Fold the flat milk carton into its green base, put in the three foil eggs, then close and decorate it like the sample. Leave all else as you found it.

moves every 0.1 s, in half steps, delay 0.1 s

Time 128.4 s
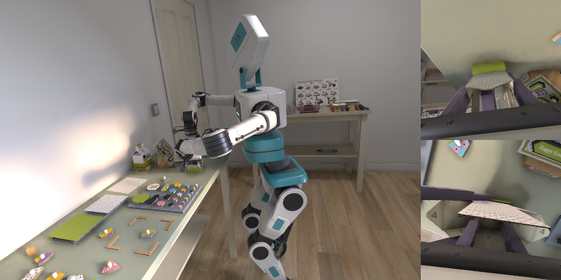C517 R464627548500600500505500600047e476549621 L461626545503565576400500505078e498563432

hold
hold
hold
hold
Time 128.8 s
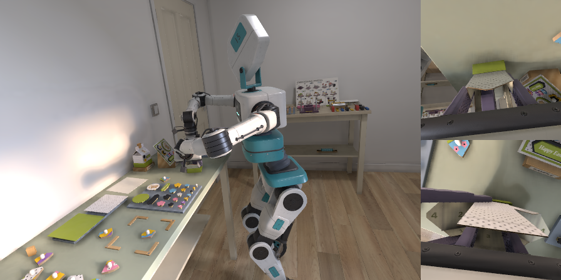C517 R464627548500600500505500600047e476549621 L461626545503565576400500505072e498563432

hold
R500500504 L500500504
R500500509 L499500507
hold
L501500502
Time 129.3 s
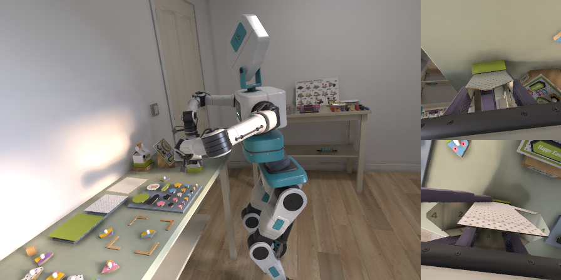C517 R464627549500600500505500600047e476549622 L461626546503565576400500505072e498563433

R500504500496500500500
R500506500489500501500
R498508501
R500508500 L498498501500500500513
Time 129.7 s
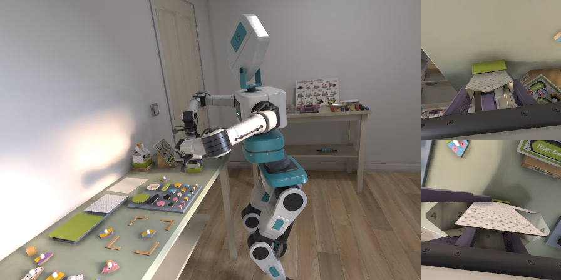C517 R464628549500600496505504600047e477549625 L462626546503565576400500505072e497563433

R500508500
R501508502499500498500 L500498500
hold
hold
